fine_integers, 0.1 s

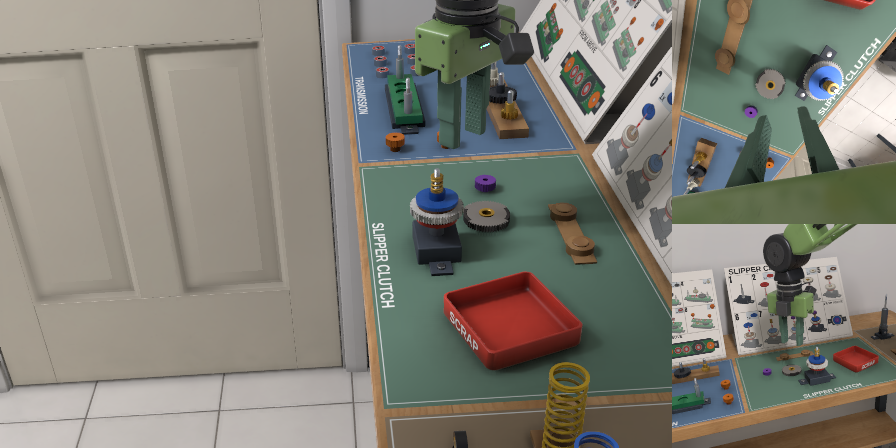R 1007 152 107, -1 0 -100, -95 -30 1, 35. Camera 512 -548 534, 36 77 -53, 89 -46 -6
100697,15180,10712,25298,-18505,-90,3532

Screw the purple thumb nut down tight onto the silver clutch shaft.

103940,17289,8512,28107,-14126,-36,3532
